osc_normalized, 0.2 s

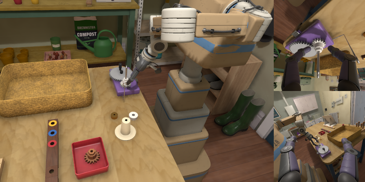R 324 -291 345, 38 92 -7, 86 -38 -33, 126, tips 0 -74 146, 0 74 147. L 366 75 80, 37 -24 -90, 51 86 -2, 48, tips 0 32 146, 0 -32 146. Base. Camera 570 816 637, -24 -74 -63, -97 24 8

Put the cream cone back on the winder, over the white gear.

[-0.003, 0.000, 0.001, 0.000, 0.000, 0.000, -1.00, 0.000, 0.000, 0.000, 0.000, 0.000, 0.000, -0.070, 0.179, 0.134, 0.004, 0.010, 0.074, 0.24, 0.000, 0.000, 0.000, 0.000, 0.000, 0.000, 0.000, 0.000, 0.000]
